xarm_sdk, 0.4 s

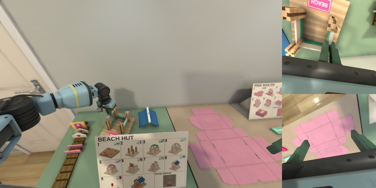R 324 -468 333, 1 -1 -100, 1 100 -1, 110. L 574 267 142, 0 -1 -100, 18 98 -1, 5. Base. Head 5 38. Camera 157 8 662, 79 7 -62, 9 -100 0
right.set_servo_cartesian([323.8, -468.2, 332.7, -179.7, 0.5, 179.6])
right.set_gripper_position(850)
left.set_servo_cartesian([574.3, 267.3, 141.8, -179.6, 0.3, 169.5])
left.set_gripper_position(36)
base.move(0.0, 0.0, 0.0)
head.move(5.1, 38.0)

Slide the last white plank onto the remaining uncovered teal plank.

left.set_servo_cartesian([574.2, 267.3, 115.9, -179.6, 0.2, 169.2])
left.set_gripper_position(0)
